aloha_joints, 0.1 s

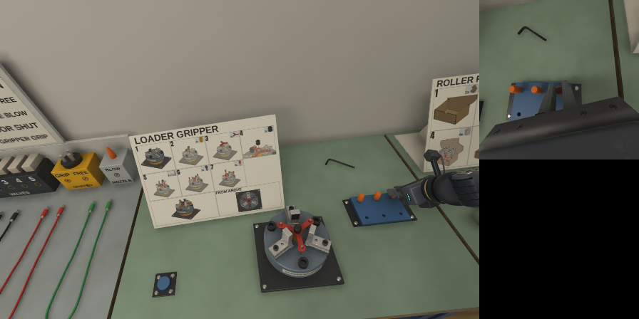R joints 17 40 98 62 22 91, 583 -79 51, 57 18 -80, 30 -95 0, 15. Torso joints 524. Base. Camera 173 343 683, 69 4 -72, -4 -99 -10
[0.294, 0.690, 1.712, 1.089, 0.391, 1.585, 0.13, 0.524, 0.000, 0.000, 0.000]

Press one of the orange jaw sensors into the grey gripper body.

[0.295, 0.669, 1.711, 1.044, 0.402, 1.632, 0.07, 0.524, 0.000, 0.000, 0.000]
